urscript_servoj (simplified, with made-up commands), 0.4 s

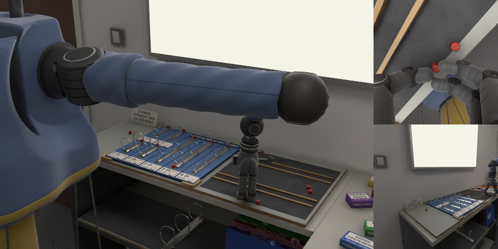R joints 105 82 -124 125 -72 -6 -84, 480 -517 806, -4 6 -100, -83 -56 0, 1, tips 0 -15 158, 15 13 161, -15 3 156. Torso joints 685. Base. Camera -736 -1113 1599, 77 52 -36, 56 -83 -1
servoj([1.8330, 1.4398, -2.1684, 2.1769, -1.2653, -0.1004, -1.4582])
rq_move(254)
set_thumb([0.000, -0.015, 0.158])
set_index([0.015, 0.013, 0.161])
set_middle([-0.015, 0.003, 0.156])
set_torso([0.685])
set_base([0.000, 0.000, 0.0000])

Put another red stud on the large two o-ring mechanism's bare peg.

servoj([1.8012, 1.3206, -2.1214, 2.2664, -1.2662, -0.1026, -1.3306])
set_thumb([0.000, -0.006, 0.154])
set_index([0.015, 0.002, 0.155])
set_base([0.000, 0.000, -0.0001])
